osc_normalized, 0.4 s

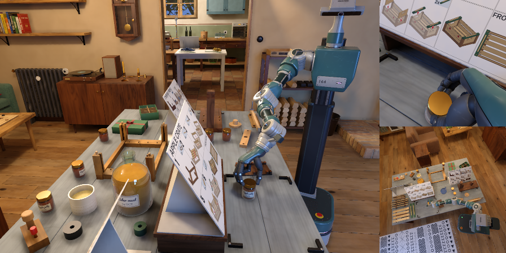R 785 -213 69, 36 19 -91, 49 -87 1, 42, tips 15 18 124, 24 75 125, 7 76 125, -10 40 61, -21 40 55. Base. Camera 1607 -46 656, -82 -42 -40, -45 89 -1

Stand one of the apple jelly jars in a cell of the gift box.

[-0.008, 0.005, 0.381, 0.011, -0.004, 0.011, 0.42, 0.000, 0.000, 0.000, 0.000, 0.000, 0.000, 0.000, 0.000, 0.000, 0.001, 0.006, -0.020, -0.006, 0.005, -0.017, 0.000, 0.000, 0.000]
